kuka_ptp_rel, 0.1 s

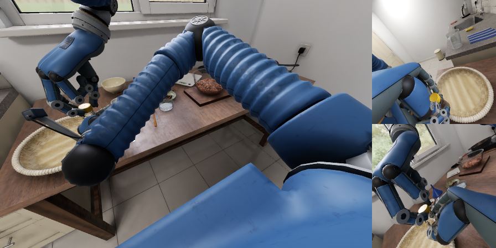R joints 105 6 72 128 38 111 22, 595 75 112, 74 51 -44, 55 -84 -5, 34, tips 27 44 198, 42 103 200, 10 105 200, -19 69 90. L joints 142 -17 29 70 -25 -104 155, 599 71 189, 0 6 -100, 47 -88 -6, 27, tips 27 -49 197, 42 -102 200, 10 -102 200, -19 -69 90. Torso joints 94. Camera 92 -42 445, 65 -37 -67, -49 -87 0

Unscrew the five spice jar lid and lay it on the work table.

R: GRIP(19.1)
L: PTP_REL {A1 -0.03, A2 -0.01, A3 -0.03, A4 -0.11, A5 -0.01, A6 -0.06, A7 -0.06}
L: GRIP(11.8)
